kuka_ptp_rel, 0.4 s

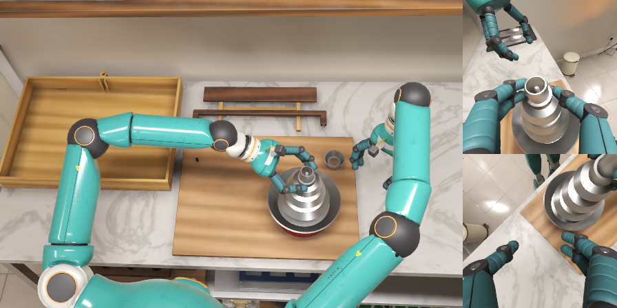R joints 138 67 -116 52 134 -111 -52, 534 -355 1087, -31 16 -94, 47 88 0, 67, tips 0 -43 145, 12 42 146, -12 41 146. L joints 131 42 -88 93 131 -27 56, 481 -203 1094, 5 -84 -53, -99 5 -16, 39, tips 0 28 145, 12 -26 147, -12 -30 147. Torso joints 414. Base. Camera -143 -283 2282, 46 20 -86, 28 -96 -7

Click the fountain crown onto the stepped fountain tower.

R: PTP_REL {A1 -6.52, A2 -6.50, A3 -2.03, A4 -4.74, A5 5.89, A6 13.07, A7 19.60}
R: GRIP(67.7)
L: PTP_REL {A1 -0.14, A2 3.54, A3 1.08, A4 2.36, A5 0.51, A6 -1.54, A7 -0.45}
L: GRIP(58.1)
L: SET_thumb({thumb_x 0.0, thumb_y 7.7, thumb_z 0.1})
L: SET_index({index_x 0.0, index_y -9.7, index_z 0.2})
L: SET_middle({middle_x 0.0, middle_y -5.5, middle_z -0.1})
